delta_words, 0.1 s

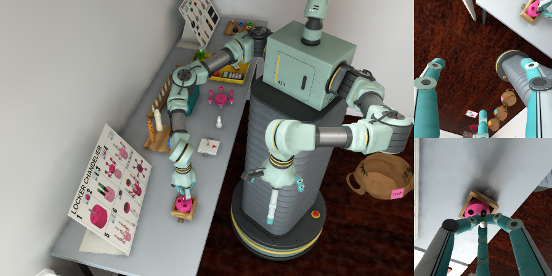R -109 1133 789, 0 100 0, 97 0 -25, 10, tips 0 -12 146, 12 6 146, -11 6 146. L 169 835 570, 0 100 0, -71 0 70, 142, tips 0 82 147, 71 -41 147, -71 -41 147. Base. Camera 1236, -2 72 69, 100 2 0

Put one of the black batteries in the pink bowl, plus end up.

R down 6 close 10t501506497i492495496m506497497 L right 0 tipaway 0 B500500500
